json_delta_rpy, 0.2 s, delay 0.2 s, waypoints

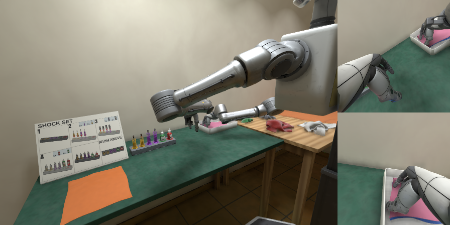R 706 -1 24, 22 28 -94, 92 -38 10, 29, tips 14 20 134, 16 84 135, 7 47 81, -11 44 71. L 542 225 118, -9 -9 -99, -100 2 9, 38, tips 12 -14 134, 16 -89 135, 7 -47 81, -11 -44 71. Base. Camera -235 786 482, 87 -43 -25, -45 -89 -6

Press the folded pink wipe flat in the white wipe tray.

{"right": {"position": {"x": 6.1, "y": 2.6, "z": -0.9}, "rotation": {"roll": 0.6, "pitch": 0.9, "yaw": 5.7}, "grip": 0.00, "thumb": {"thumb_x": 1.7, "thumb_y": 25.3, "thumb_z": -5.8}, "index": {"index_x": 2.5, "index_y": -25.3, "index_z": -5.1}, "middle": {"middle_x": 0.0, "middle_y": 0.0, "middle_z": -4.0}, "ring": {"ring_x": 0.0, "ring_y": 0.0, "ring_z": -3.0}}, "left": {"position": {"x": 0.0, "y": 0.2, "z": 0.0}, "thumb": {"thumb_x": -0.2, "thumb_y": 0.2, "thumb_z": 0.0}, "index": {"index_x": -0.5, "index_y": -0.6, "index_z": 0.9}, "middle": {"middle_x": -0.1, "middle_y": 0.0, "middle_z": 0.1}, "ring": {"ring_x": 0.0, "ring_y": 0.0, "ring_z": 0.4}}, "base": {"forward": 0.0, "left": 0.2, "turn_left": 0.0}}
